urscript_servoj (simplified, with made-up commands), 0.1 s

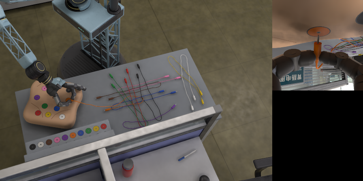R joints 26 71 65 118 -35 20 -144, 513 418 112, -22 70 -68, -97 -22 8, 4, tips 0 -15 157, 30 94 177, 0 12 160, -30 94 177. Torso joints 544. Base. Camera 952 1187 1811, -39 -28 -88, -67 74 6
servoj([0.4483, 1.2329, 1.1298, 2.0678, -0.6145, 0.3554, -2.5191])
rq_move(248)
set_thumb([0.000, -0.015, 0.157])
set_index([0.030, 0.094, 0.177])
set_middle([0.000, 0.012, 0.160])
set_ring([-0.030, 0.094, 0.177])
set_torso([0.544])
set_base([0.000, 0.000, 0.0000])

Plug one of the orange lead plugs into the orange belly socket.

servoj([0.4532, 1.2406, 1.1218, 2.0691, -0.6214, 0.3531, -2.5251])
rq_move(255)
set_thumb([0.000, -0.005, 0.151])
set_middle([0.000, -0.005, 0.149])
set_base([0.000, 0.000, -0.0001])
